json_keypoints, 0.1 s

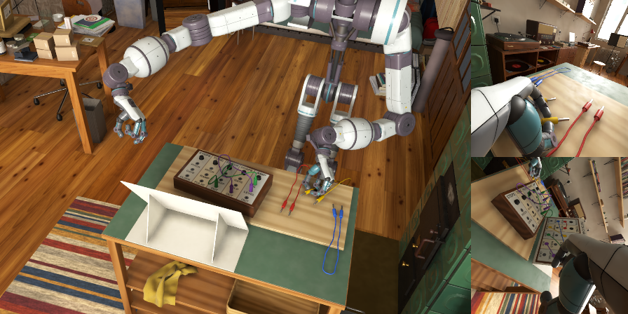R 831 -630 1005, 49 -8 -87, 16 99 0, 35, tips 23 20 140, 23 96 141, 9 54 93. L 616 85 813, 57 -34 -75, -52 -85 0, 0, tips 24 -42 133, 28 -70 136, 9 -54 85. Base. Camera 1870 211 2044, -71 -26 -66, -38 92 4
{"right": {"points": [771.2, -620.3, 1108.6, 826.3, -656.7, 1004.7, 834.9, -602.5, 1004.7], "thumb": [22.8, 19.9, 139.8], "index": [23.0, 96.3, 141.2], "middle": [8.7, 54.0, 92.8]}, "left": {"points": [547.0, 126.0, 902.1, 610.4, 76.2, 812.7, 620.8, 93.3, 812.7], "thumb": [24.2, -41.9, 133.1], "index": [27.6, -70.1, 135.8], "middle": [8.8, -53.7, 84.6]}, "base": [0.0, 0.0, 0.000]}

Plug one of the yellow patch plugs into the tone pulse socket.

{"right": {"points": [771.3, -620.3, 1108.6, 826.4, -656.7, 1004.7, 835.0, -602.5, 1004.7], "thumb": [22.6, 19.5, 139.7], "index": [22.9, 96.2, 141.1], "middle": [8.8, 54.0, 92.9]}, "left": {"points": [547.2, 126.1, 901.9, 610.7, 76.2, 812.5, 621.0, 93.3, 812.5], "thumb": [24.9, -45.0, 132.0], "index": [28.2, -66.8, 134.3], "middle": [8.8, -54.7, 81.6]}, "base": [-0.1, -0.1, 0.000]}
